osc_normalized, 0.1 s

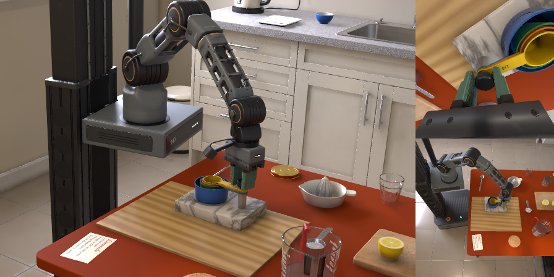R 498 -311 110, 0 0 -100, -87 50 0, 30. Base. Camera 998 -1848 818, -34 87 -35, 93 38 4

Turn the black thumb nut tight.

[-0.002, 0.001, -0.001, 0.004, 0.000, -0.330, 1.00, 0.000, 0.000, 0.000]
